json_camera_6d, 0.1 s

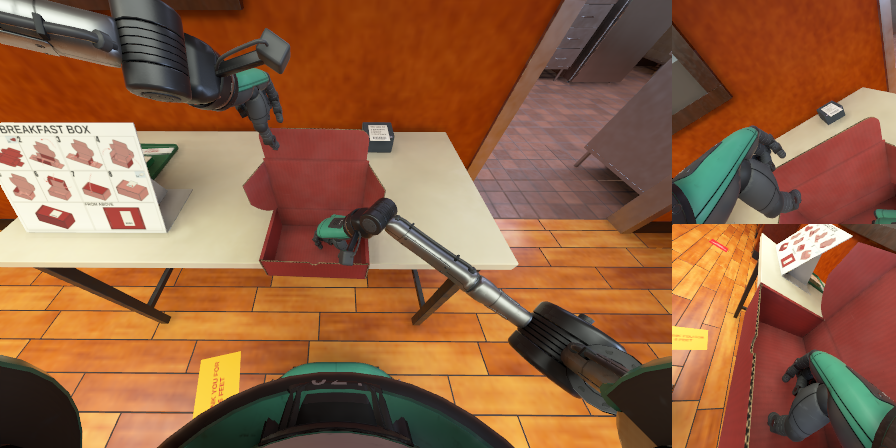R -15 73 617, 0 61 79, -88 -38 29, 30, tips 14 16 124, 15 79 126, 6 43 74, -10 41 66, -21 39 59. L -111 -176 415, 18 38 91, -3 92 -38, 32, tips 15 -15 124, 15 -80 126, 6 -43 74, -10 -40 66, -22 -39 59. Base. Head 0 48. Camera 1348, 0 -62 -79
{"right": {"position": [-0.015, 0.073, 0.617], "rotation": [-0.482, 0.695, -0.533, -0.876, -0.384, 0.292], "gripper": 0.030, "thumb": [0.014, 0.016, 0.124], "index": [0.015, 0.079, 0.126], "middle": [0.006, 0.043, 0.074], "ring": [-0.010, 0.041, 0.066], "little": [-0.021, 0.039, 0.059]}, "left": {"position": [-0.111, -0.176, 0.415], "rotation": [0.984, -0.045, -0.175, -0.025, 0.924, -0.382], "gripper": 0.032, "thumb": [0.015, -0.015, 0.124], "index": [0.015, -0.080, 0.126], "middle": [0.006, -0.043, 0.074], "ring": [-0.010, -0.040, 0.066], "little": [-0.022, -0.039, 0.059]}, "base": [0.000, 0.000, 0.000], "head": [0.001, 0.836]}

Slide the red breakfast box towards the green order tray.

{"right": {"position": [-0.014, 0.082, 0.628], "rotation": [-0.481, 0.694, -0.536, -0.877, -0.377, 0.298], "gripper": 0.015, "thumb": [0.014, 0.023, 0.124], "index": [0.015, 0.083, 0.126], "middle": [0.006, 0.044, 0.075], "ring": [-0.010, 0.041, 0.066], "little": [-0.022, 0.039, 0.058]}, "left": {"position": [-0.074, -0.194, 0.428], "rotation": [0.995, -0.009, -0.099, -0.024, 0.945, -0.327], "gripper": 0.033, "thumb": [0.015, -0.015, 0.125], "index": [0.015, -0.080, 0.126], "middle": [0.006, -0.044, 0.074], "ring": [-0.010, -0.041, 0.066], "little": [-0.021, -0.039, 0.059]}, "base": [0.000, 0.000, 0.000], "head": [0.002, 0.836]}
